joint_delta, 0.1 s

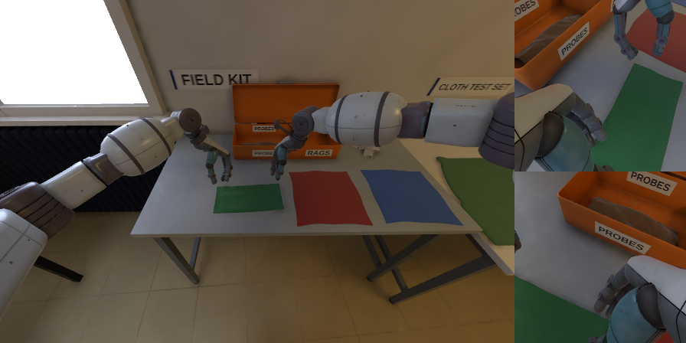R joints 114 37 -110 88 98 -55 50, 734 -80 897, -53 23 -82, 85 12 -51, 37, tips 21 29 153, 30 87 155, 6 87 155. L joints 82 39 -62 83 87 -84 9, 709 153 895, -60 -4 -80, -66 59 46, 37, tips 22 -29 153, 30 -87 155, 6 -87 155. Torso joints 482. Base. Head 0 45. Camera 196 0 1447, 71 0 -71, 0 -100 0

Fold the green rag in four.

R519504479546438515557503t501499500i500501500m500501500 L494509500534493505436502t500501500i500499500m500498500 B500500500
